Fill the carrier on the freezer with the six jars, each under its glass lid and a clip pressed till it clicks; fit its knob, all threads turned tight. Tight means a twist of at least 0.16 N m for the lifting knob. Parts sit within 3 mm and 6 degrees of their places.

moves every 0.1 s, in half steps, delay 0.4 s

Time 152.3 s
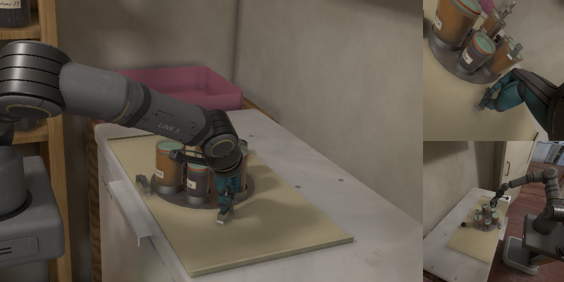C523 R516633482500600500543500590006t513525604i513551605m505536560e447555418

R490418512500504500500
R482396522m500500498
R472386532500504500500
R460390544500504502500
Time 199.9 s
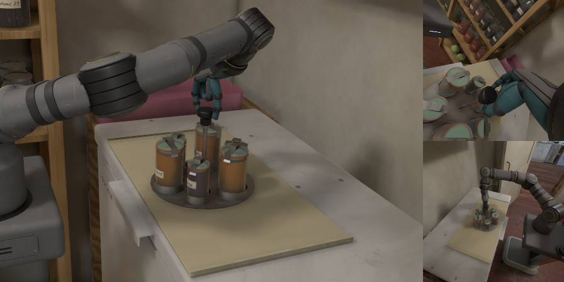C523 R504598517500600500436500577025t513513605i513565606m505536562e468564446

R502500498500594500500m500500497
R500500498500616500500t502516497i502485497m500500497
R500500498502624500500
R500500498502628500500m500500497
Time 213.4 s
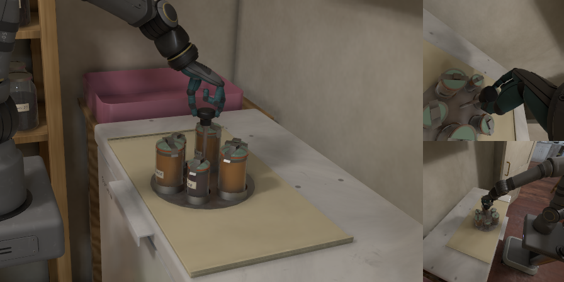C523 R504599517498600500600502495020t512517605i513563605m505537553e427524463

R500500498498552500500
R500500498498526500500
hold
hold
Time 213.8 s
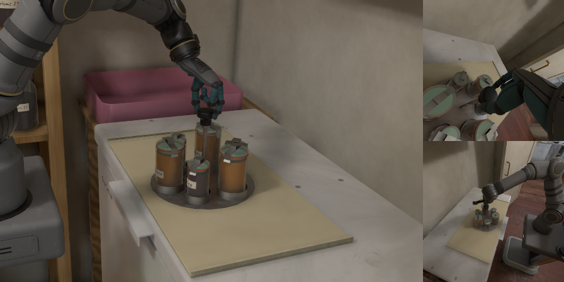C523 R504598517500600501573501431021t512516605i513562605m505537553e447533466

hold
Rt501508499i501492499
R500498500500496500500t499500500i500499500
R500498500500494500500t500499500i500501500
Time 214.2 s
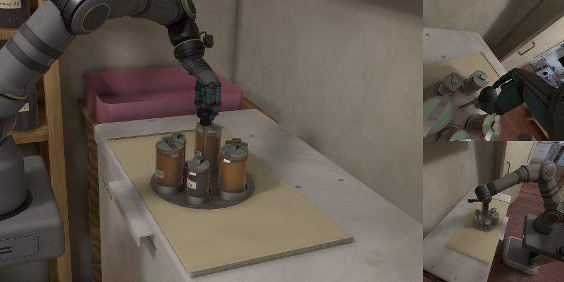C523 R504599517500600500555500417021t512516605i513562605m505537553e451537470

R500500500500490500500t500498500i500502500
R500500498500480500500t500498500i500502500e500498482
R502500498500466500500t500497500i500502500
R502500498500436500500t500494500i500506500m500499504e484484446
R502498500500406500500i500505500m500500505
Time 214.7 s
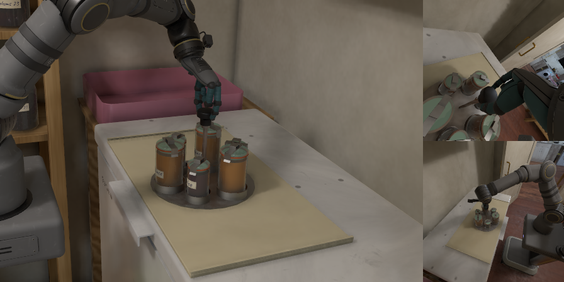C523 R504598517500600500557500418023t512515605i513564605m505537553e451537469

R500498498500384500500t500497500i500503500m500500505
R500498498500374500500m500500505
R500500498500372500500m500500505
R500500500500372500500
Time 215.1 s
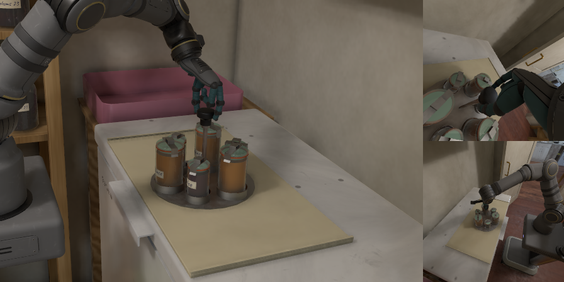C523 R504599517500600500575500433029t512511605i513568605m505537554e450535465

R500500500500372500500
R502498500502372500500
R502496498502372500500e559614390
R504496498502374500500
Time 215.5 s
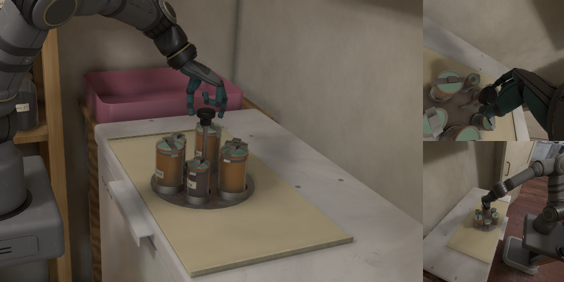C523 R504599517500600499600500498032t512509605i513570605m505537561e442531450

R504498498502374500500
R502502498502372502500e566608484
R502504500500370502500e558572520
R500502500500370500500e554540550
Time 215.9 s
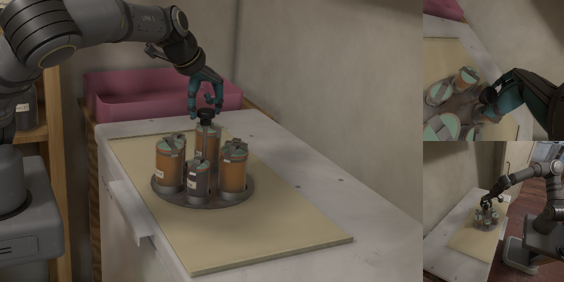C523 R504598517500600499576500565032t512509605i513570605m505537562e446542432

R500500502500372500500e552520572
R500500502502376500500e549512588
R500498502502392500500
R500498502502416500500e532506576
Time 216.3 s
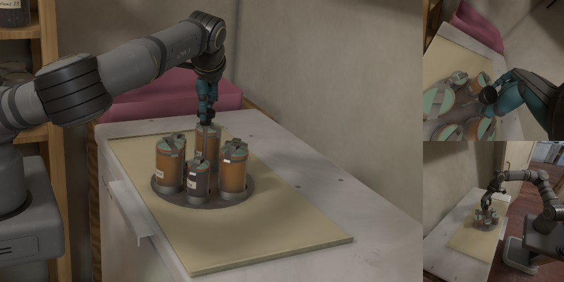C523 R504599517500600499514501599032t512509605i513570605m505537562e457560427

R500498500500448500500
hold
hold
hold
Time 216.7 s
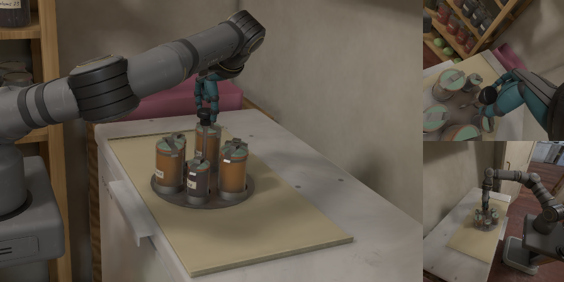C523 R504598517500600501449500586032t512509605i513570605m505537562e466564439

hold
R500500500500502500500t500505500i500495500
R500500500500504500500t500510500i500489500
R500500500500508500500t500511500i500488500
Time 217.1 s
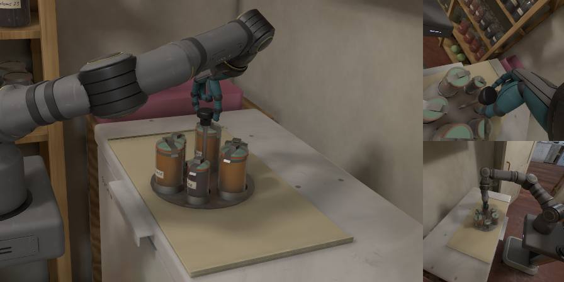C523 R504598517500600500435500576032t512509605i513570605m505537562e468564445

R500498498500510500500t500511500i500492500
R502498498500520500500t501502499i501497499
R502500500500534500500t502507498i502491498m500500498
R500500500500564500500t503512496i502485496m500500497
R500500498500590500500t502513497
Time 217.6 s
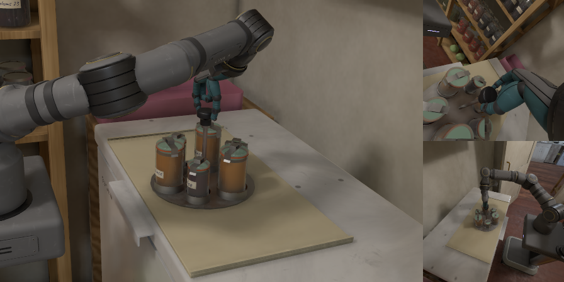C523 R504598517500600500437500578022t512515605i512563606m505537562e468564445

R500498498500610500500t502515497i501484496m500500497
R500498498500618500500m500500497
R500498498502622500500
R500498498502622498500m500500497
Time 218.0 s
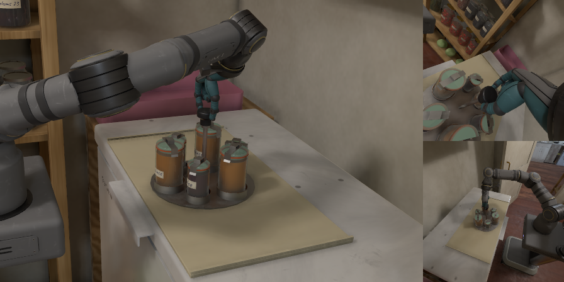C523 R504599518500600500457500590021t512516604i513562605m505537560e466562441

R500500498502622498500
R498500498502622500500
R498502500500622500500m500500498
R498502500500622500500
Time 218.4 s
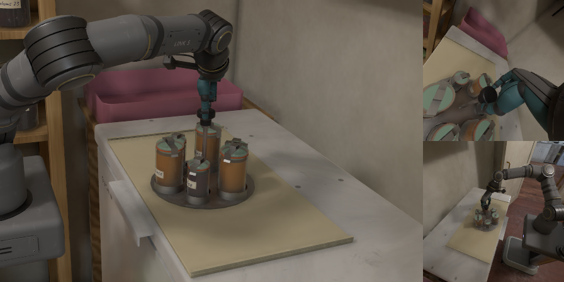C523 R504599517500600499522501598021t512516604i513562605m505537557e453549432

R498500500500622500500
R500496498500618498500
R502496498500598496500
R502496498500576496500
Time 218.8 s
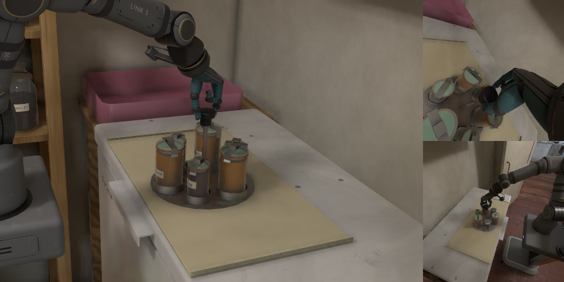C523 R504599517499600500579501561021t511516604i513562605m505537554e434528445

R500498500500558496500e536512504
R500498500500550498500t503512498i501486498m500501499
R500498500500546500500t503510498i501488498e550518496
R500498500500546500500t503512498i501486497
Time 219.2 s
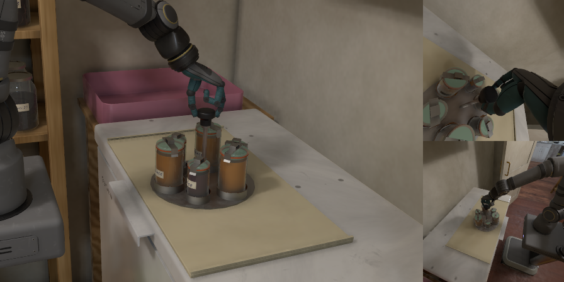C523 R504599517499600500600501504021t512517604i513562605m505537554e425523463

R502498500500546500500t502511498i501488497e554522500
R500498500498546500500t502509499i501489498
R500498500498546500500t502511498i501488498e550526508
R500498500500546500500t503513498i501487498e550528510
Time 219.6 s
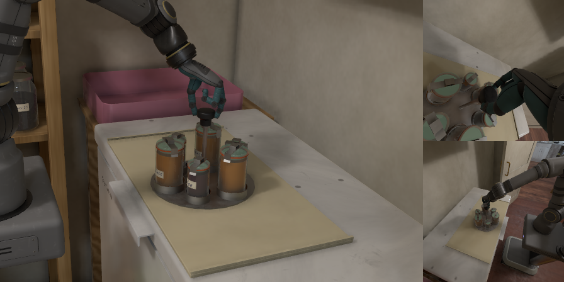C523 R504599517500600500597500475022t513516604i512562605m505538553e431525463

R500500500500546500500t504515497i502485497e550532508
R500500498500546500500i502484496
R500500498500546500500e542530516
R500500500500544500500
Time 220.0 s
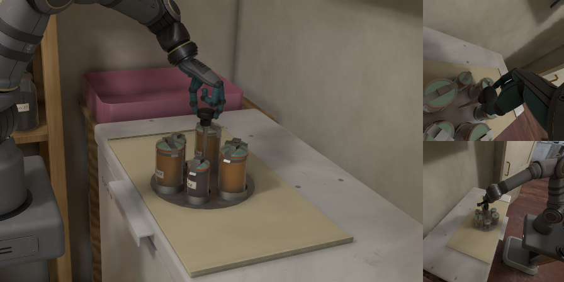C523 R504599517500600500587500450022t511516604i513562605m505538553e439528464

R500500500500536500500t507515497e534528514
R500498500500526500500
R498498498500520500500
R500500500500518500500t510515497
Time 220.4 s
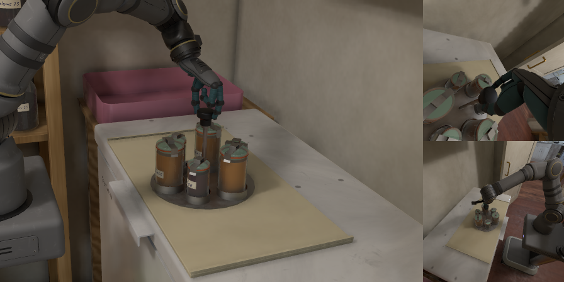C523 R504599517500600500571500430021t509516604i514561605m505538553e446533466

R500500500500498500500
hold
hold
hold
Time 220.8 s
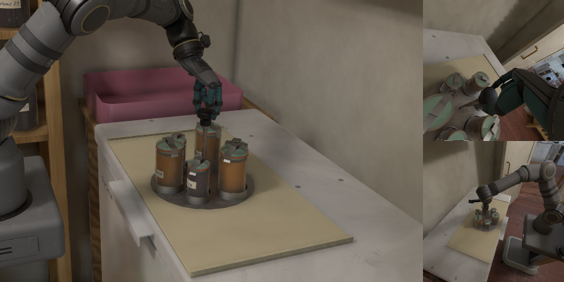C523 R504599517501600500560500420021t508516604i514561605m505538553e451537468

Rt510515497i500486497
Rt508512498i500489498
R500498500t503504500i500496500
Rt499499500i501500500
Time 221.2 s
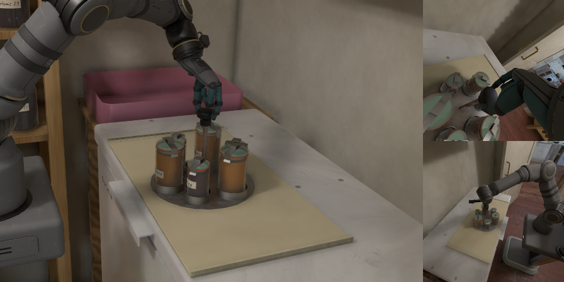C523 R504599517501600500562500421021t510516604i514561605m505538553e451537468

R500496498t499498500i500501500
R500496498t500498500i500501500
Rt500497500i499502500
R500494498t501495500i500505500m500500501
R500488498t501490500i499511500m500499505
R500478498500498500500t502486500i499515500
R496466496500496500500t502488500m500500505
R490454492500490500500m500500505
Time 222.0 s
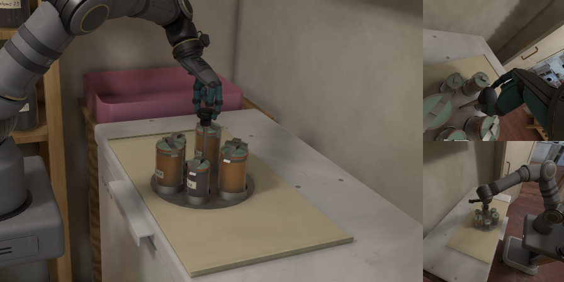C523 R504598517501600500562500421025t510514604i514564606m505538553e451537467

R480442488500482500500
R470434482500474500500t501499500m500499503
R460432476500466500500
R452434470500460502500m500500501
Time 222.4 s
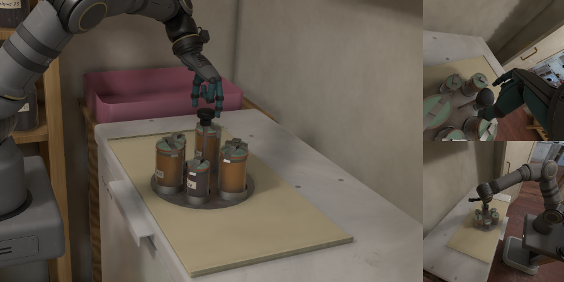C523 R504595517501600500562500422044t511501605i513578606m505537557e450536467

R448442468500458502500
R450454472498460502500e408468459
R458468478498468502500e452490450
R470476482498476502500e490504444
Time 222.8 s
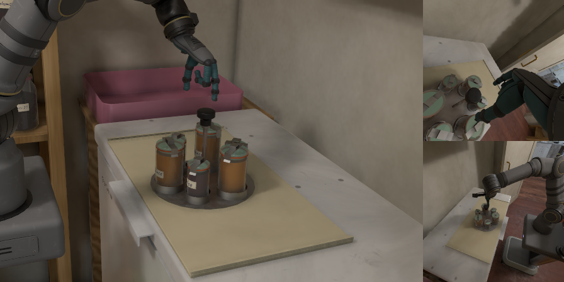C523 R500585515501600501572500430048t513498604i513580606m505537562e441529462

R484482486500484500500e502506458
R492490492500492500500e502504478
hold
hold
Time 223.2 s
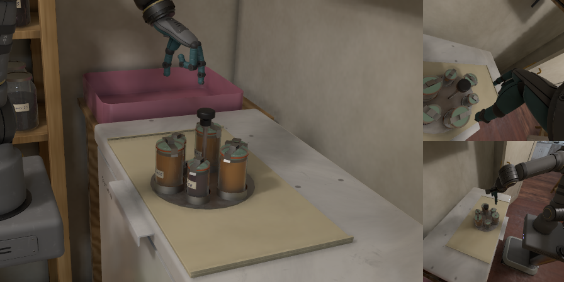C523 R491577510500600500586500449048t513498604i513580606m505537562e425523455

hold
hold
hold
hold
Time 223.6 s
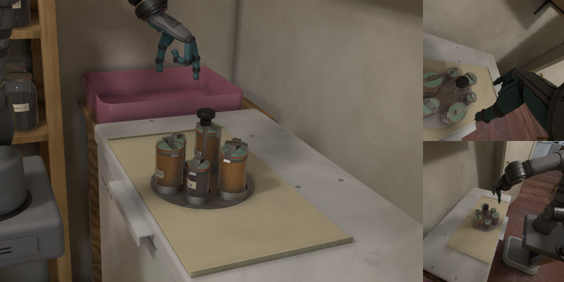C523 R489575509500600500589500455048t513498604i513580606m505537562e425524450

R504500500
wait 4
R504488500500494500500t500505500i500497500
R508478502500486500500
R516482508500474500500t500505500
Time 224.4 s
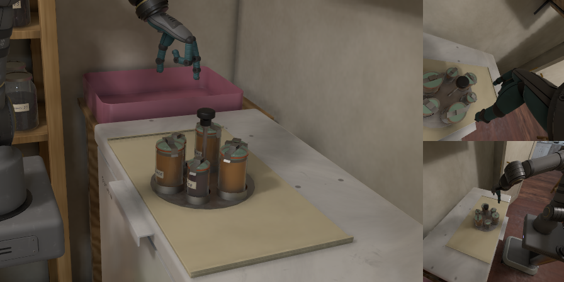C523 R489575509500600500589500454048t513498604i513580606m505537562e425524450

R526496514500464500500t500504500i500497500
R532512516500456500500t500504500e524514476
R534522518500452500500i500497499e530516472
R532526516500452500500e532520470
R530526518500452500500t500499500i500501500e532520472
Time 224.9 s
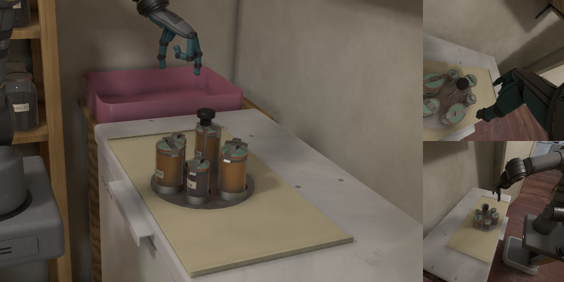C523 R490572509500600500592500460042t513503605i513577606m505537562e426525449

R530526518500452500500t500506500i500496500e532522472
R528526518500452500500t500501500i500498500e534524472
R528528516502452500500t500504500i500493500
R526532516502452500500t500498500i500501500
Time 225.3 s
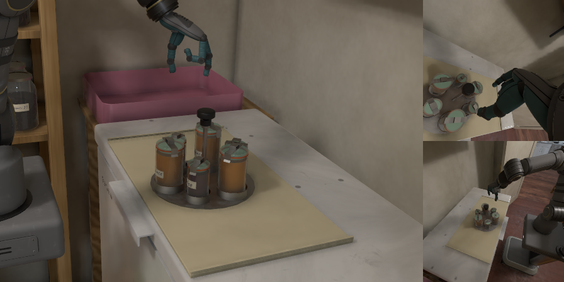C523 R495575512500600500599500485037t513506605i513574605m505537562e430527445

R522538512502456500500i500501500
R518544510500462500500
R514542506500474500500
R512534502
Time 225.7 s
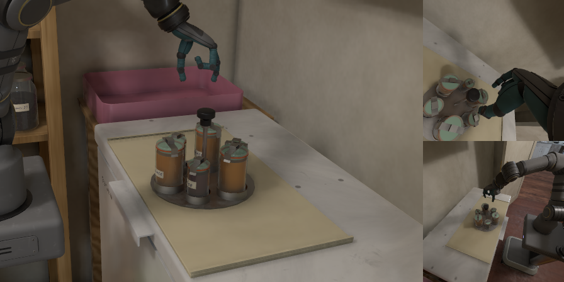C523 R500579515500600499599500513033t513509605i513571605m505537562e436531441

R508522500
R508514498e508508496
hold
hold
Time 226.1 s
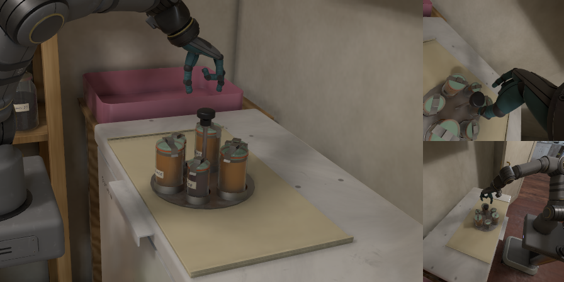C523 R503586517500600499594500535035t513507605i513572605m505537562e441535437

hold
hold
R500514500
R500530500
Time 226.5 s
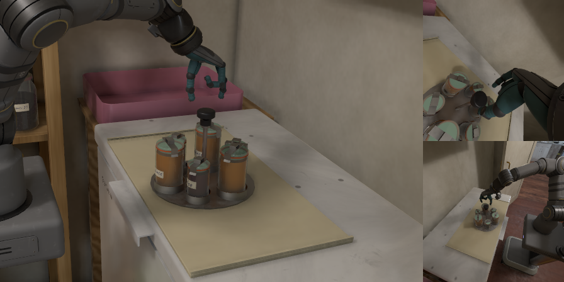C523 R504589517500600500593500537035t513507605i513572605m505537562e442536437

R500542500
R502544500
R502536498
R502526500
hold
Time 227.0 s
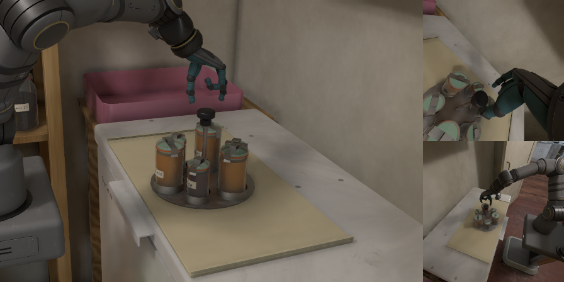C523 R504591517500600500593500537035t513507605i513572605m505537562e443536437

R500506500
hold
hold
hold
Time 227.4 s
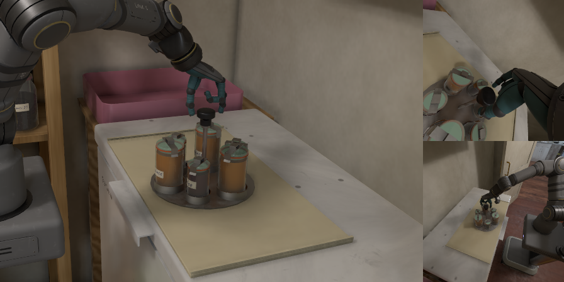C523 R504598517500600500593500537035t513507605i513572605m505537562e443536438

Rt500502500i500497500
Rt500508500i500491500
Rt500512500i500488500
Rt500511500i500488500
Rt500510500i500495500
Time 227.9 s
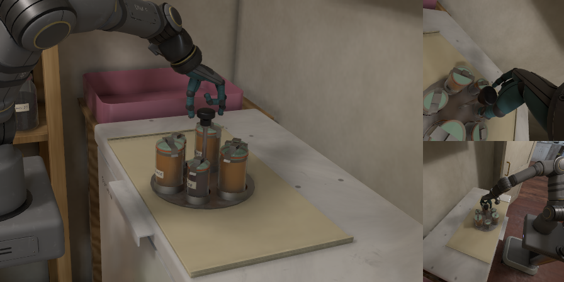C523 R504598517500600500593500537035t513507605i513572605m505537562e443536438

Rt500501499
Rt500506498i501491498m500500498
Rt501512497i502485496m500500497
hold
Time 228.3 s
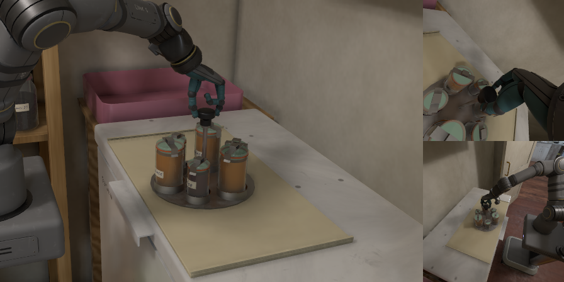C523 R504598517500600500593500537022t513516605i513563606m505537562e443536438

R500498500500508500500t501515497i501484496m500500497
R500498500502514500500m500500497
R500498500500522500500e494488516
R500498498500524500500t502515497i502485497m500500497
R500498498500524500500
R500498498500524500500
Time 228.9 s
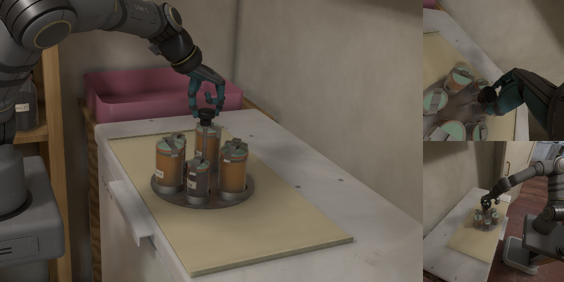C523 R504598517500600500594500535021t512516604i513561605m505537559e443536438

R500500498500524500500t505515497m500500498
R500500498500526500500
R500500500500526500500
R500498500500526500500t508514497m500501498
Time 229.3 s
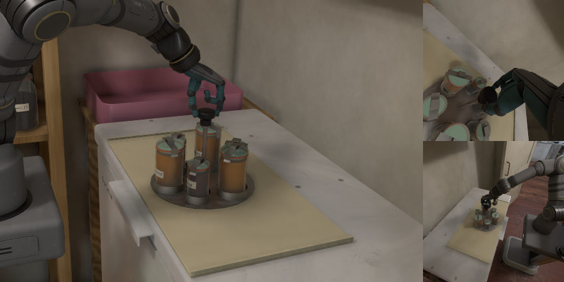C523 R504598517500600500597500523021t510516604i513561605m505537555e442534441

R500498500500520500500
R500500500500516500500
R500500500500512500500t511515498
R500500498500510500500
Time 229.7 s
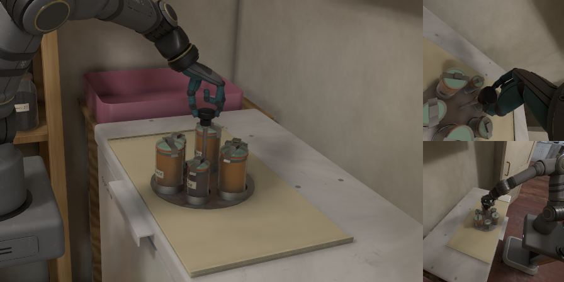C523 R504599517500600500600500509020t508516604i513561605m506537554e441532445

R500500498500510500500
R500500498500510500500
R500500498500510500500
R500500500500498500500t511515497
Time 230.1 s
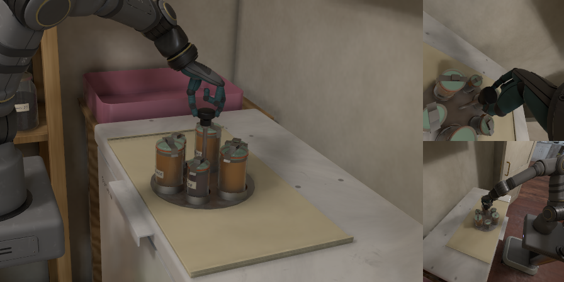C523 R504598517500600500600500500021t508516604i514561605m506538552e441531448

hold
hold
hold
hold
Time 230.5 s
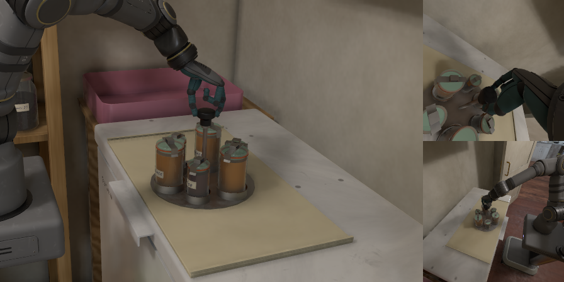C523 R504598517500600500600500496021t509516604i514561605m506538552e441531449

R500498500t508512498i500489498
Rt503504500i500496500
R502496500t500499500i500501500
Rt500498500i500501500
R502496498500502500500t500498500i500501500
R500494498t500498500i500502500
R500488498t500495500i500505500m500500502
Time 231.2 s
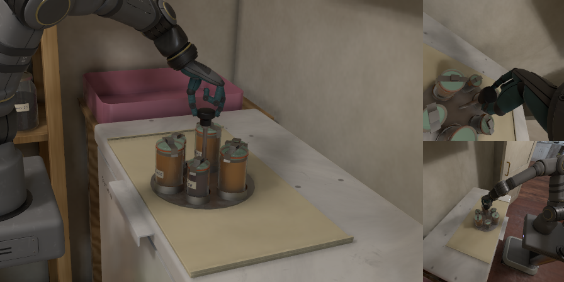C523 R504598517500600500600500499021t511516604i514562606m506538552e440531448

R498480498t501490500i499511500m500499505
R496466496500496500500t502486500i500515500m500500506
R490454494500490500500t502488500i499513500m500500505
R480444486500482500500m500500505
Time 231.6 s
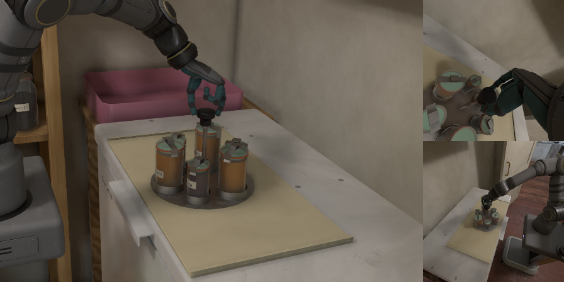C523 R504598517500600501600500498025t510514604i514564606m506538552e440531449

R470438482500474500500e478506444
R458436476500466500500m500499503e482518426
R452436472500460500500e489530416
R450442470498458500500e491536418
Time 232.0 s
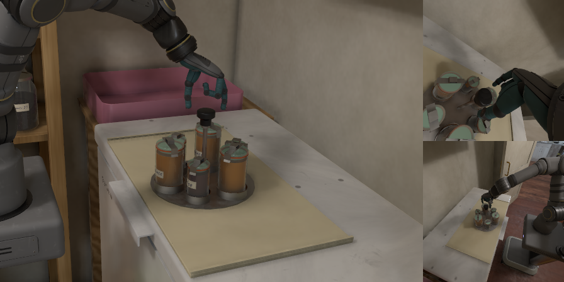C523 R503593517500600501600500500044t512501605i513578606m506538558e438530447

R452450470498460500500e494540426
R460462476498466502500
R470472482500474502500
R482484490500482502500
